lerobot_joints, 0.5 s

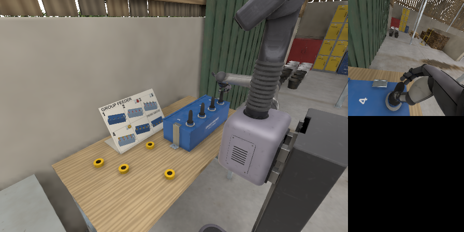R joints 140 85 35 84 48 81 -48, 444 -616 247, 43 -24 -87, -48 -87 0, 28, tips 12 17 105, 21 57 106, 5 57 105, -8 34 53. Torso joints 805. Base. Camera -57 482 713, 57 -65 -50, -75 -66 0
{"j1.pos": 140.3, "j2.pos": 84.5, "j3.pos": 34.7, "j4.pos": 83.6, "j5.pos": 48.2, "j6.pos": 81.3, "j7.pos": -48.5, "grip.pos": 34, "thumb_x.pos": 12.4, "thumb_y.pos": 17.0, "thumb_z.pos": 104.9, "index_x.pos": 20.5, "index_y.pos": 56.9, "index_z.pos": 106.3, "middle_x.pos": 4.9, "middle_y.pos": 57.4, "middle_z.pos": 105.0, "ring_x.pos": -8.3, "ring_y.pos": 33.9, "ring_z.pos": 52.6, "t1.pos": 805.0, "forward.pos": 0.0, "left.pos": 0.0, "turn_left.pos": 0.0}

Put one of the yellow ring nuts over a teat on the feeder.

{"j1.pos": 145.9, "j2.pos": 84.4, "j3.pos": 38.1, "j4.pos": 102.7, "j5.pos": 50.3, "j6.pos": 88.2, "j7.pos": -54.5, "grip.pos": 99, "thumb_x.pos": 12.4, "thumb_y.pos": -8.0, "thumb_z.pos": 104.6, "index_x.pos": 19.6, "index_y.pos": 85.0, "index_z.pos": 105.4, "middle_x.pos": 4.9, "middle_y.pos": 86.4, "middle_z.pos": 105.3, "ring_x.pos": -8.3, "ring_y.pos": 33.9, "ring_z.pos": 55.1, "t1.pos": 805.0, "forward.pos": 0.0, "left.pos": -0.1, "turn_left.pos": 0.0}
